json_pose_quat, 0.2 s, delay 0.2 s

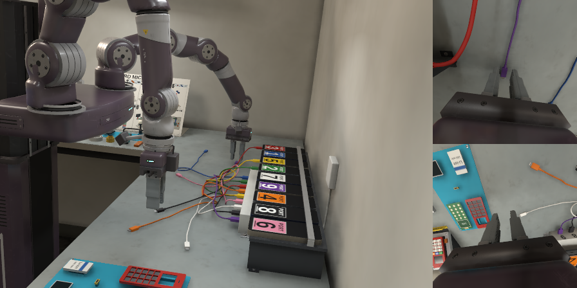R 326 -251 139, 0 0 -100, 1 100 0, 25. L 448 520 30, 0 0 -100, -99 14 0, 25. Base. Camera 558 -1113 523, -12 96 -26, 99 14 8
{"right": {"position": [0.326, -0.251, 0.139], "rotation": [0.002, -0.007, -1.000, 0.002], "gripper": 0.025}, "left": {"position": [0.448, 0.520, 0.030], "rotation": [0.002, -0.657, 0.754, 0.000], "gripper": 0.025}, "base": [0.000, 0.000, 0.000]}

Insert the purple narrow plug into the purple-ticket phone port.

{"left": {"position": [0.448, 0.519, 0.011], "rotation": [0.004, -0.657, 0.754, 0.000]}}
